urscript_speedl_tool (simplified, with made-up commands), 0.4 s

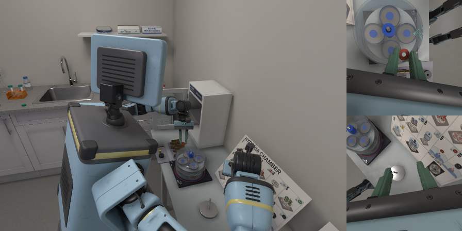R 257 559 531, 16 81 56, 96 1 -29, 50. L 74 661 881, 2 90 -44, -100 1 -1, 21. Base. Camera 850, 1 49 87, 100 -2 0

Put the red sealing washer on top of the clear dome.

right: speedl(in_tool([0.000, 0.000, 0.000, 0.00, 0.00, 0.00]), a=5)
right: rq_move(140)
left: speedl(in_tool([0.091, -0.091, 0.069, -0.11, -0.01, 0.22]), a=5)
left: rq_move(210)
set_base([0.000, 0.000, 0.000])
